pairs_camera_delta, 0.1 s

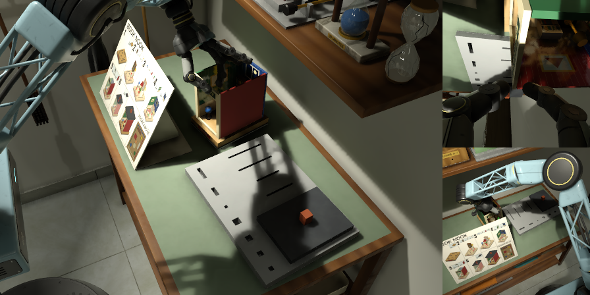R -26 -187 1218, 41 85 33, 78 -51 36, 18, tips 0 -22 176, 30 124 158, 0 19 178, -30 123 159. Base. Camera 973, 0 -70 -71

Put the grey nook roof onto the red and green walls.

position x=+2 y=-1 z=-3 rotation rx=-0.4 ry=+0.2 rz=-0.4 grip=-1 thumb thumb_x=+0 thumb_y=+0 thumb_z=+0 index index_x=+0 index_y=+0 index_z=+0 middle middle_x=+0 middle_y=+0 middle_z=+0 ring ring_x=+0 ring_y=+1 ring_z=-2 | base forward=+0 left=+0 turn_left=+0.0
